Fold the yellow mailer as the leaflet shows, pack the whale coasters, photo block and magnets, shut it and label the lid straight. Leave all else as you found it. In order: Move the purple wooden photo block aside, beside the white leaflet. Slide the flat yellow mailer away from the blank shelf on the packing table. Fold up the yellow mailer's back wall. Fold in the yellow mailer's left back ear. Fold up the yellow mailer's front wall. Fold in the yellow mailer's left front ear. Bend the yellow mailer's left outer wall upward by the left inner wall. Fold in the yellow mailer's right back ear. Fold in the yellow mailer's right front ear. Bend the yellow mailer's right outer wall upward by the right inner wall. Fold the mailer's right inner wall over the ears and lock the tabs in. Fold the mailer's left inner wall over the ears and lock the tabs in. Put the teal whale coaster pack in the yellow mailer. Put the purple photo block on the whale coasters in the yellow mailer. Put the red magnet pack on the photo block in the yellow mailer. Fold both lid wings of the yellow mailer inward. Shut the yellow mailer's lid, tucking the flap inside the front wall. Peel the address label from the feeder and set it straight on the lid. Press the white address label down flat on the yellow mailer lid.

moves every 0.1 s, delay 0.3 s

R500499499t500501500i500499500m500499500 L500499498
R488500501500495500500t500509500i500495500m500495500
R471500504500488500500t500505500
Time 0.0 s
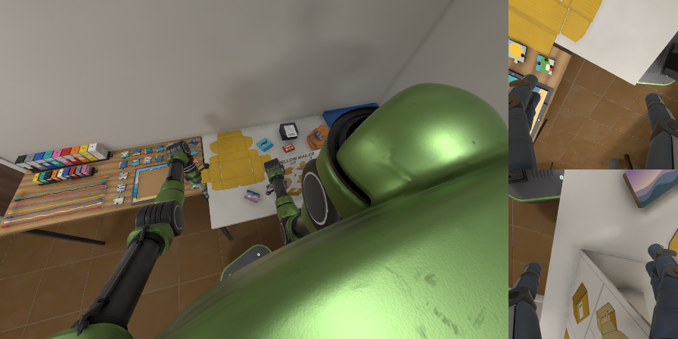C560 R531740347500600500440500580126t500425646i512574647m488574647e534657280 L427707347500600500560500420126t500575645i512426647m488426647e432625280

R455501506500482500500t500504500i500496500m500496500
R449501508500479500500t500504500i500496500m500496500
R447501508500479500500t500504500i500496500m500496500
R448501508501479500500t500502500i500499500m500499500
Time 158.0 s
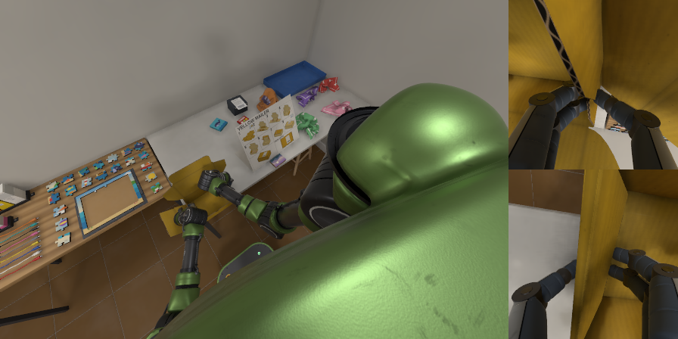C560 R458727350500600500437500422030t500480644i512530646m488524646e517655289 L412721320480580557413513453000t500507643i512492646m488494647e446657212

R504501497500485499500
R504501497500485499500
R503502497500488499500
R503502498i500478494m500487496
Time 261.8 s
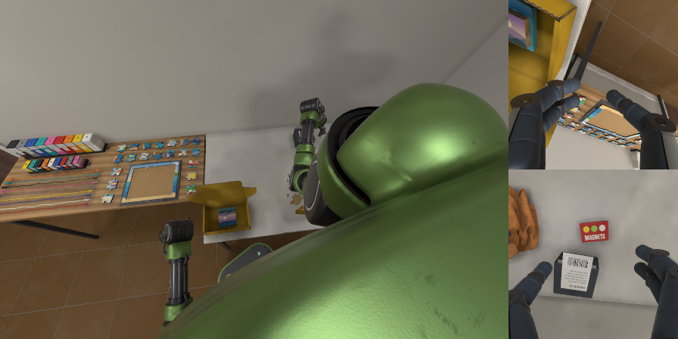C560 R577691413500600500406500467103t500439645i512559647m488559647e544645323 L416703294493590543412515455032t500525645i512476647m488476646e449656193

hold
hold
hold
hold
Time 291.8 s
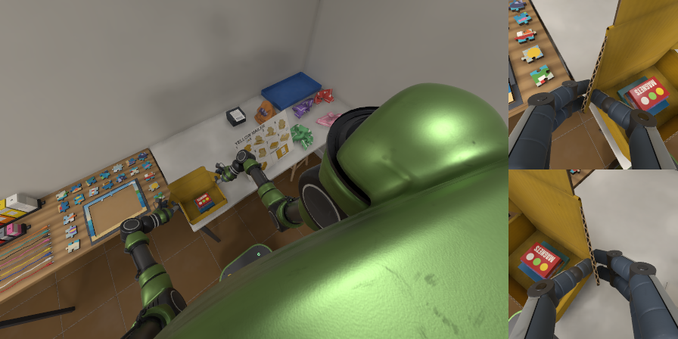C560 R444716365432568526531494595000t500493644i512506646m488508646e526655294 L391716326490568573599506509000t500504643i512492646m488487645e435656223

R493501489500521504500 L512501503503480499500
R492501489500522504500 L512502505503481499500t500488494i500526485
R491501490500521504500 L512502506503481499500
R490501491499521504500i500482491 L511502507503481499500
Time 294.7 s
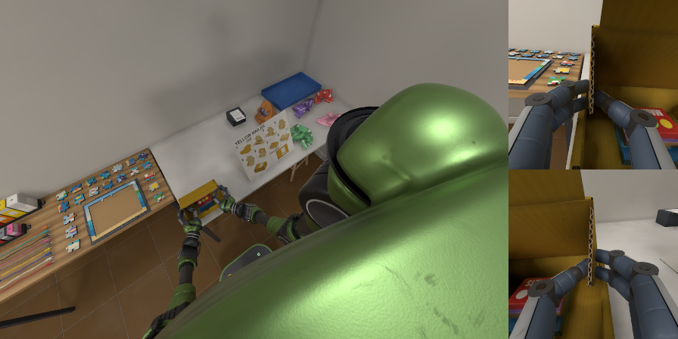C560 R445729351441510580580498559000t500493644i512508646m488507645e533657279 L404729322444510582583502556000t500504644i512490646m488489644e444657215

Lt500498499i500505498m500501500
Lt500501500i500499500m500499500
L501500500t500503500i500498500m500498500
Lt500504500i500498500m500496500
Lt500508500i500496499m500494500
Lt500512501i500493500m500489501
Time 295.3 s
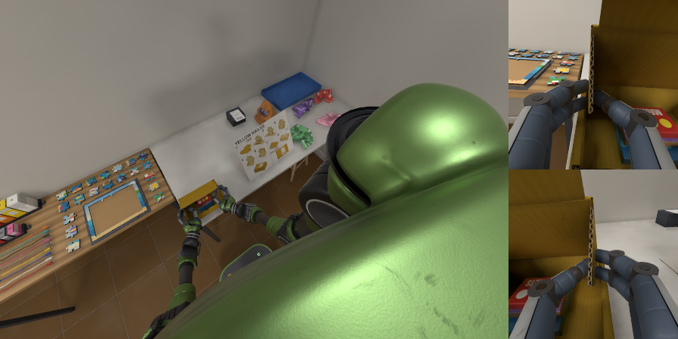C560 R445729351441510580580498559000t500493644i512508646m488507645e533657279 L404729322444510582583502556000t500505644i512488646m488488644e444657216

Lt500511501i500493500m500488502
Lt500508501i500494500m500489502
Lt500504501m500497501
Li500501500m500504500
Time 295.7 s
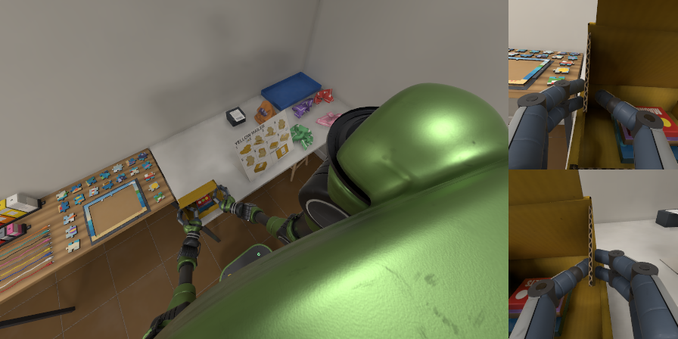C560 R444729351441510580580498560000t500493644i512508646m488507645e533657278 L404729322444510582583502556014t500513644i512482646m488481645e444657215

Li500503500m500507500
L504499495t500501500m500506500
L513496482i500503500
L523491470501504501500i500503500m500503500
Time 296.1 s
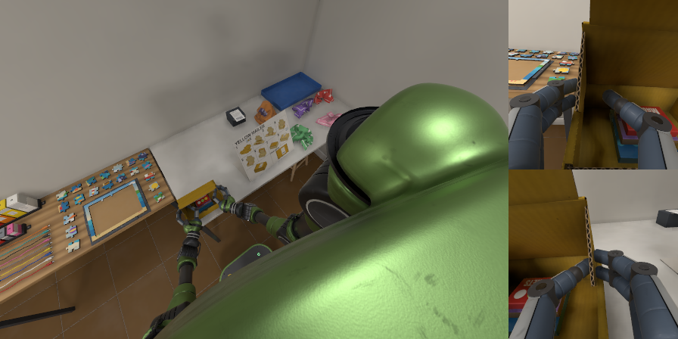C560 R444729351441510580580498560000t500493644i512507646m488507645e533657278 L404729322445510583583502556028t500520645i512476646m488474646e444657215

L529479466504514503500i500504500m500503500
L530469470506523505500m500503500
L529463477506530506500m500501500
L527463483504533507500i500501499
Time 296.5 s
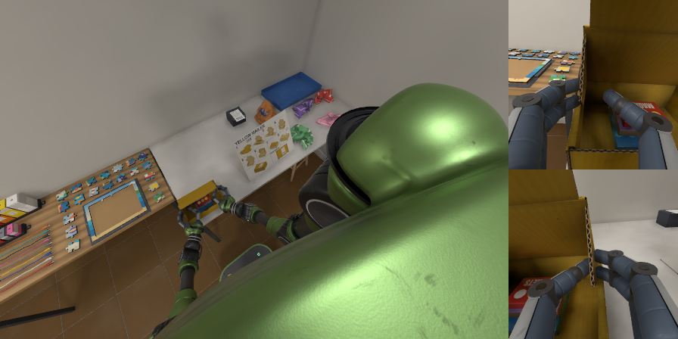C560 R445729351441510580580498560000t500493644i512507646m488507645e534657278 L408728317445511583584502555026t500521645i512478647m488478647e447657208

L524464488502535508500i500499500
L521466492499535510500
L517468497496534512500
L513470501493532515500
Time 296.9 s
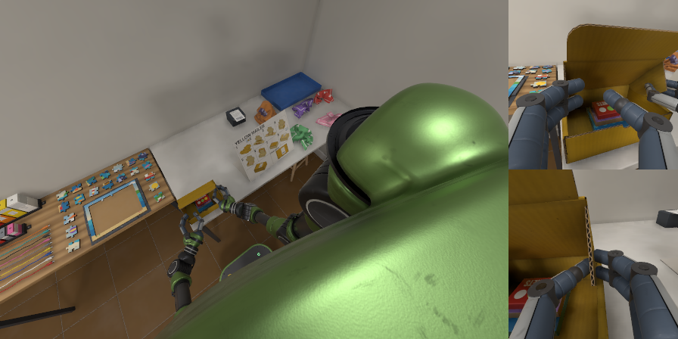C560 R444728351441510580580498560000t500493644i512507646m488507645e533657279 L419716309475502597597506525023t500521645i512481647m488480647e455656200

L510471505489529517500
L509472508487526520500
L508474511484522522500
R500500499 L507476513483518525500
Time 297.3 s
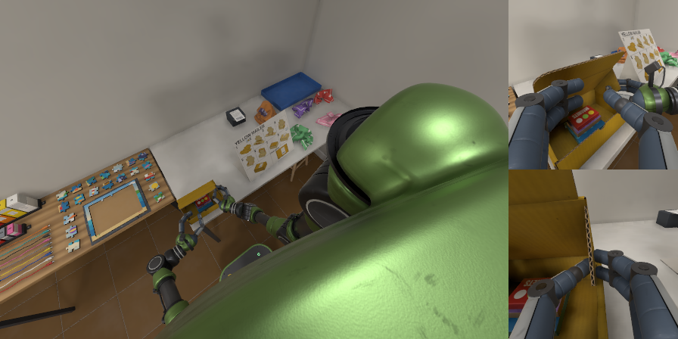C560 R444728351441510580580498560000t500493644i512507646m488507645e533657279 L427704307516506599597519484024t500521645i512480647m488480647e456656202

L506478516482513527500
L504480518482509528500
L503483520482504530500
L501486522483499530500
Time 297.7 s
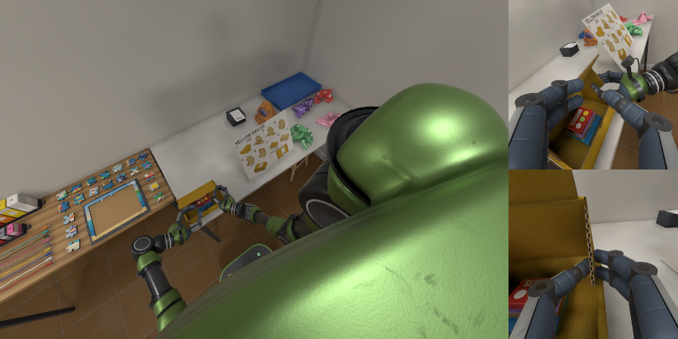C560 R444728351441510580580498560000t500493644i512507646m488507645e533657279 L431696310538531587580537452024t500521645i512480647m488480647e451657206

L499489525485494531500
L496492528487490531500
L493496530488486531500
L491500532490484530500
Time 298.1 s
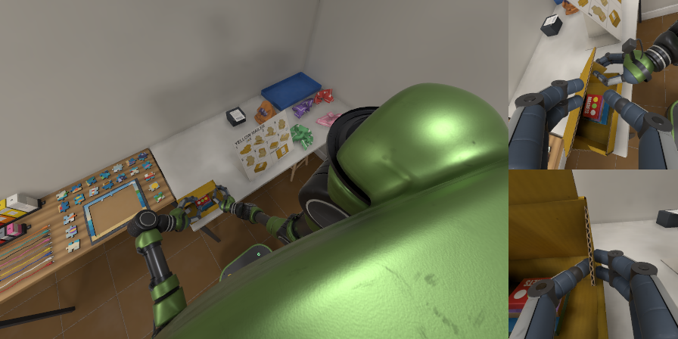C560 R444728351441510580580498560000t500493644i512507646m488507645e533657278 L432691317526562574560549437024t500521645i512480647m488480647e446657211

L489502534492482529500
L490502531494483526500
L494501520496489517500
L497500508498495508500
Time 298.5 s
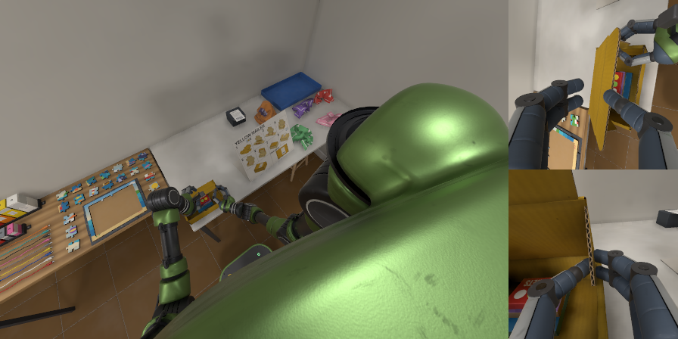C560 R444728351441510580580498560000t500493644i512507646m488507645e533657278 L428689327489577563549560436024t500521645i512480647m488480647e444657222

hold
hold
hold
hold
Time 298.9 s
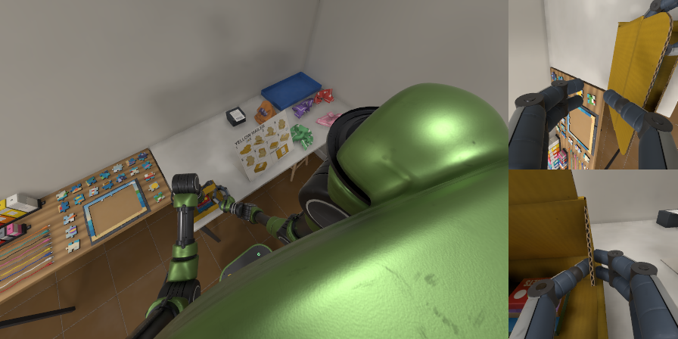C560 R444728350441510580580498560000t500493644i512507646m488507645e533657278 L425690336461574555543567439024t500521645i512480647m488480647e445655231

hold
L501499498
hold
hold
hold
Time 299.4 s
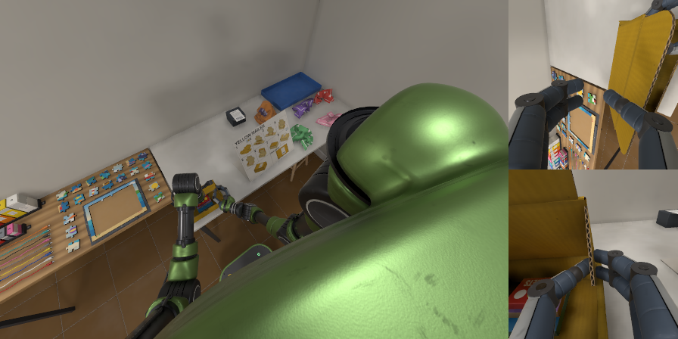C560 R444728351441510580580498560000t500493644i512507646m488507645e533657278 L425690336461574555543567439024t500521645i512480647m488480647e445655232

L502506492
L503513485
L506518482501500501500
L506518485502500501500
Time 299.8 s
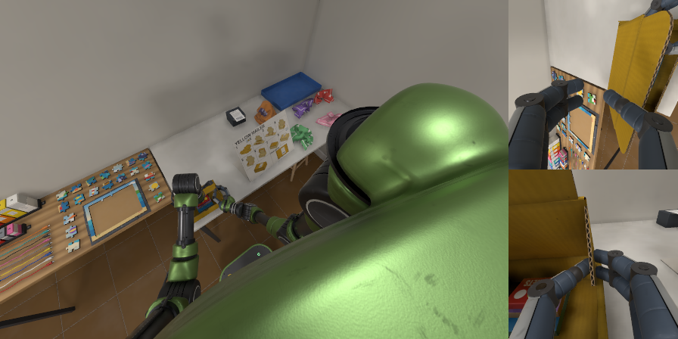C560 R444728351441510580580498560000t500493644i512507646m488507645e533657278 L425690335461574555543567439024t500521645i512480647m488480647e445655231

L506519489502500501500
L504521493502500501500
R499499500500500500500 L502523497t500502501
Rt500519490i500481491m500485493 L499523501500500500500
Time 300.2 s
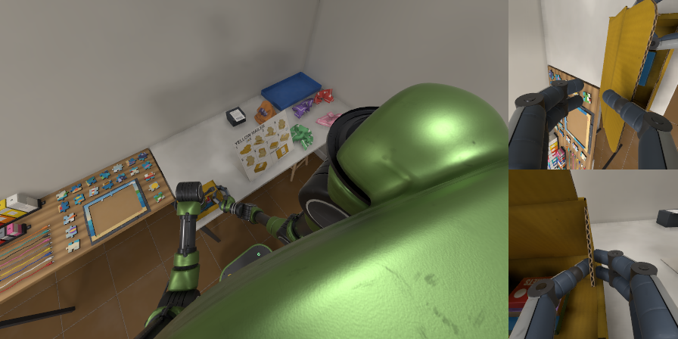C560 R444729351441510580580498560000t500493644i512507646m488507645e533657278 L427696330461573556542568440022t500520645i512480647m488480647e445656225

R500498499 L496522504497500498500t500503501
L494520507493500496500
L493519509489500492500t500506502
L492518511485500490500t500509503
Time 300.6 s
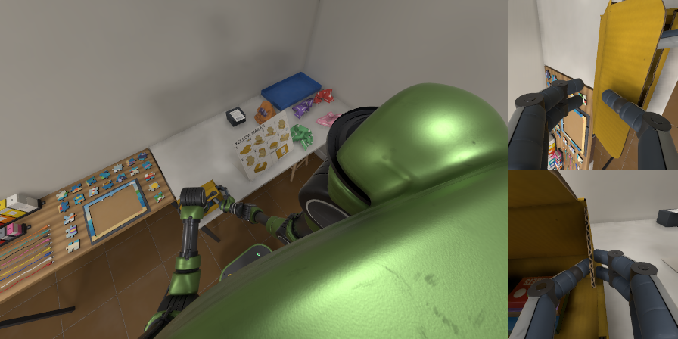C560 R444729351441510580580498560000t500493644i512507646m488507646e533657279 L427703330460573556542568441021t500519645i512480647m488480647e446657222

L491518511483500488500t500512504
Rt500520489i500483492m500485492 L492516511483500488500t500514505
L495511506488500491500t500515505
Lt500517505
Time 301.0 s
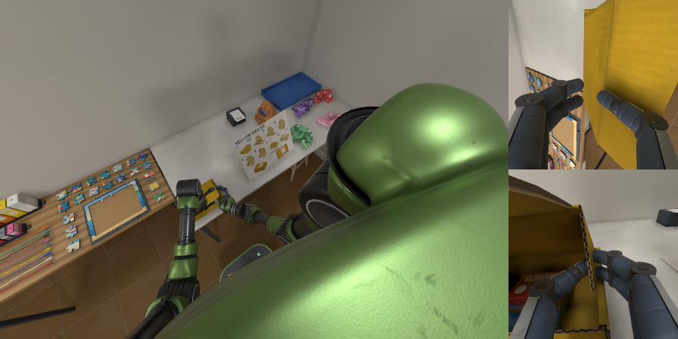C560 R444729351441510580580498560000t500492645i512506645m488507646e533657279 L425709333468583545548555432016t500513643i512480647m488480647e444655232

L500506498t500518505
Lt500517504
Lt500517504
L500505497t500520503i500497500m500497500
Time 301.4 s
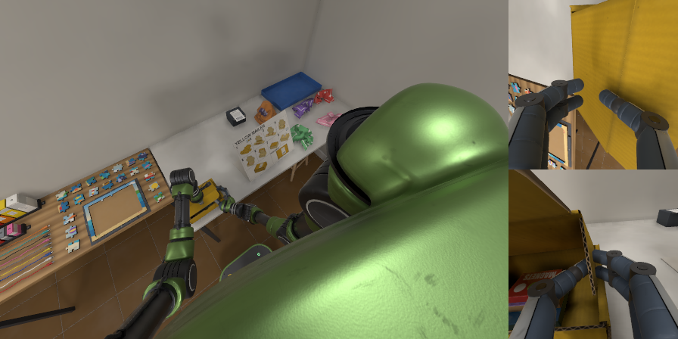C560 R445729350441510580580498560000t500492645i512506645m488507646e533657278 L424711335477591533553541426019t500517644i512480647m488480647e441651244

L499501498t500531501i500488500m500488500
L498495499t500536500i500486500m500486500
L498491500t500535499
L498488500500500501500t500528498
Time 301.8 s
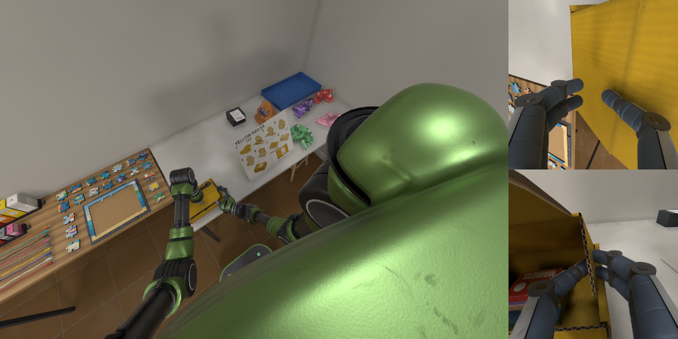C560 R445729350440510580580498560000t500492645i512506645m488507646e533657278 L423711336477591534553541426024t500520645i512479647m488479647e441651245

L503483504503502503500
L508478509507504505500t500511499
L514475513511507507500t500503500
L517473516513508508500t500497501
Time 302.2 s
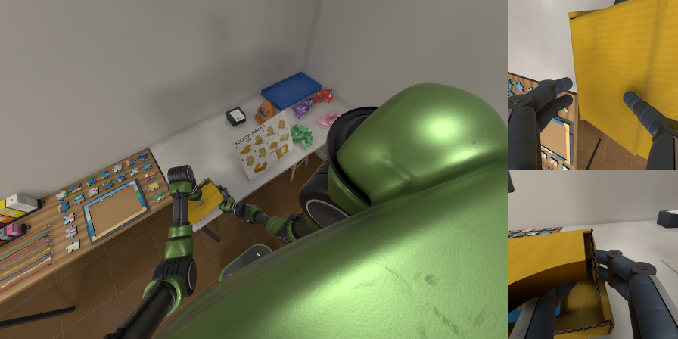C560 R444728350440509580580498560000t500492645i512506645m488507646e533657278 L423707336477591534553541426065t500549645i512466647m488467647e441651245

L519472517514508508500t500491501
L519473516513507508500t500484501
L519477507511506506500t500484500
L518481498508505505500
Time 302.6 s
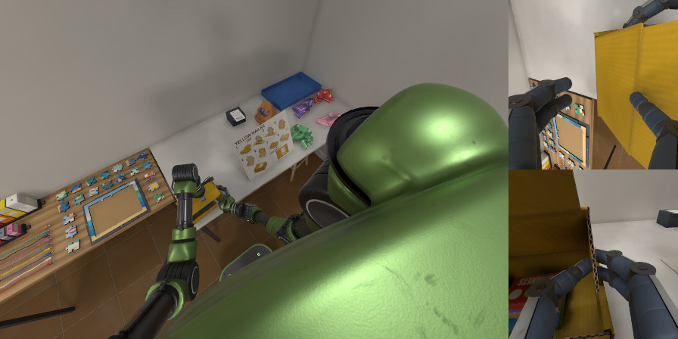C560 R444729351441510580580498560000t500492645i512506646m488507645e533657278 L427698342473584547543555428070t500553645i512466647m488466647e443652243

L513488494t500494500
hold
hold
hold
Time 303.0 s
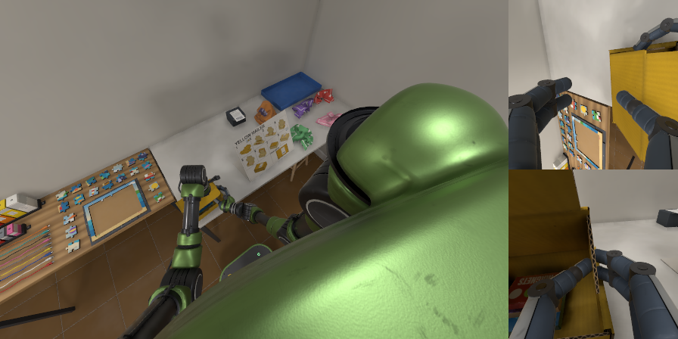C560 R444729351441511580580498560000t500492645i512506646m488507645e533657278 L434690344470575559533566433054t500537645i512466647m488466647e446653239

R498501501498500498500
R496501503495500495500
R495499504493500494500
R496496504492500493500
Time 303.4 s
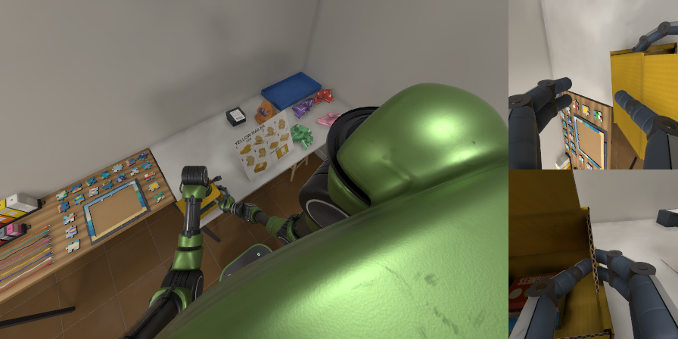C560 R444729351441511580580498560000t500492645i512506646m488507645e533657278 L435689344470574560533567433052t500535646i512466647m488466647e446653238

R497492503492500493500
R498490502492500493500
R499492501495500495500
hold
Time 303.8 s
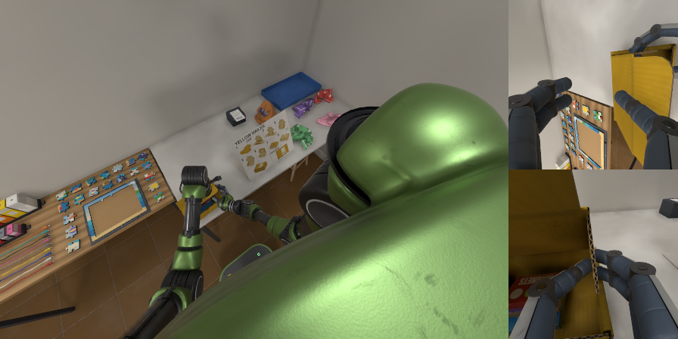C560 R443729352442523578580497560000t500492645i512506646m488507645e535657276 L435689344470575560533567433052t500535646i512466647m488466647e446653238

R500498500
Ri500482490m500486494
hold
Rt500516492i500486493m500490496 L501500498
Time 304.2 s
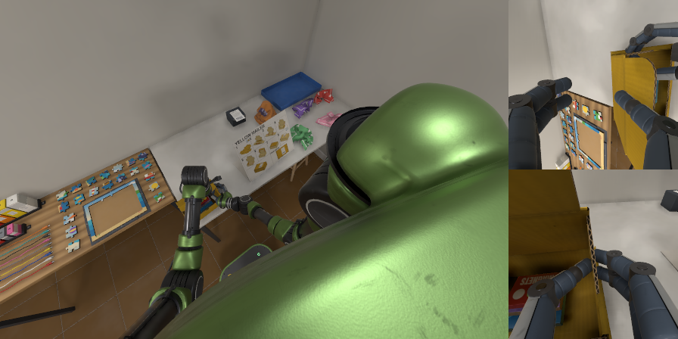C560 R442727353444531576580496560000t500492645i512506646m488507645e538657273 L435689344470575560533567433052t500535646i512466647m488466647e446653238

Rt500505498i500495498m500496499 L503502495500498500500
Rt500499500i500501500m500501500 L505505492500495499500
Rt500498500i500502500m500502500 L507507490499494499500
R500500499500500501500t500497500i500503500m500503500 L507507491499494499500
R500504499502498503500t500496500i500504500m500503500 L505505494
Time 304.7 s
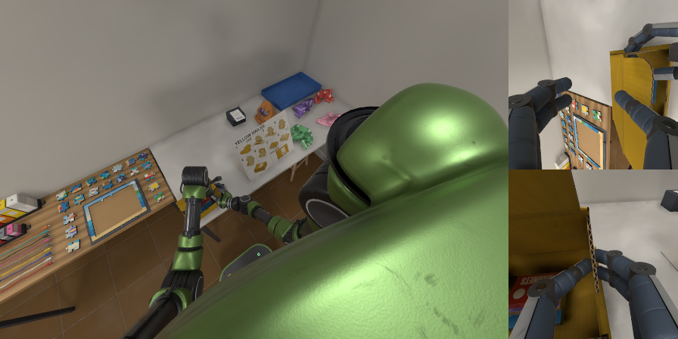C560 R442727353444531576580496560000t500492645i512507647m488507645e538657273 L435690343470575559534567433052t500535646i512466647m488466647e446654238

R499509499504496507500m500503500 L502502496500498500500
R499511499506495509500
R500511499507495509500i500502500m500501500
R500506499505497506500
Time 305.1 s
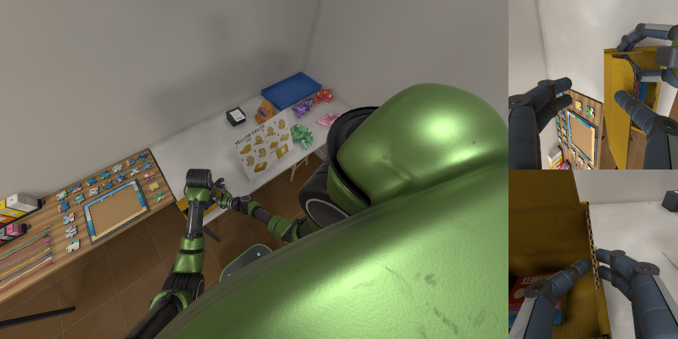C560 R442728353442529576579497562006t500488645i512511647m488511646e538657274 L437692341467575556539566435052t500535646i512466647m488466647e447654236

hold
R500500499
hold
hold
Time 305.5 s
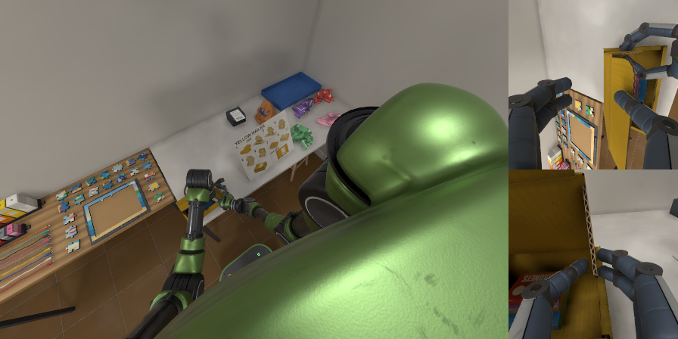C560 R442731353436518575576500565009t500487645i512513647m488512646e531657280 L437692341466576556539566435051t500535646i512466647m488466647e447654236

Rt500503500i500495500m500498501
Rt500504500i500494500m500497501
hold
Rt500504500i500499499m500499500
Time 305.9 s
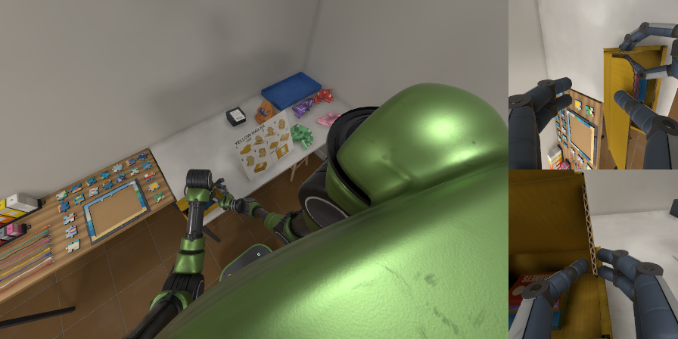C560 R442731353436518575576500565009t500487645i512513647m488512646e531657281 L437692341466575556539566435051t500535646i512466647m488466647e447654236

R500499499t500504500i500500499m500501500
Rt500504500 Lt500501499
Rt500504498i500493498m500494498
Rt500512493i500486495m500487495
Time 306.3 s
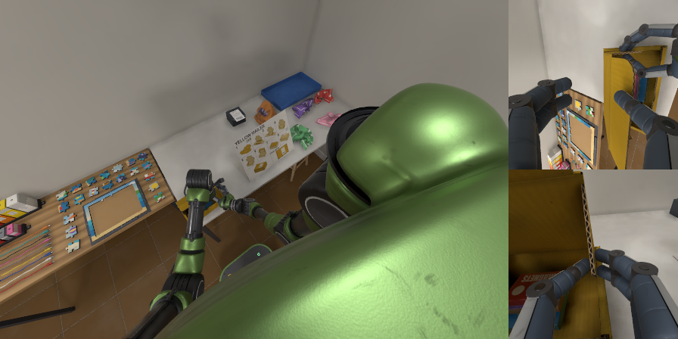C560 R442731353436518575576500565002t500491645i512510647m488511647e531657281 L437692341466575556539566435051t500535646i512466647m488466647e447654236

Rt500519488i500480491m500481492 Lt500501500
Ri500481491
Ri500481491m500483492 L501500498
L503505495499500499500
L505511492498500499500
L506517491496500498500t500501501
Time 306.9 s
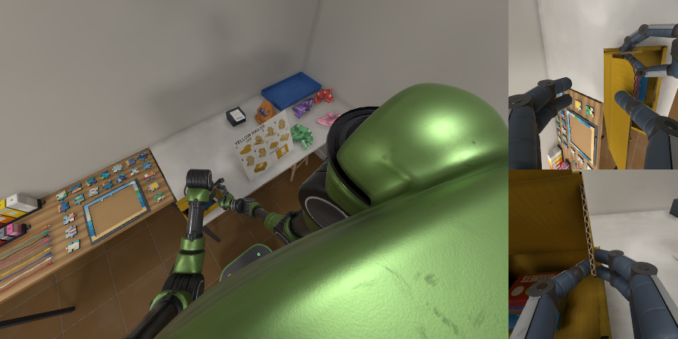C560 R442731353436518575576500565000t500494644i512508646m488509646e531657281 L437692341466575556539566435052t500535645i512466647m488466647e447654236

L505520492496500498500
L503521494496500497500
L501522497495501497500t500503501
L499522500494501497500t500504501
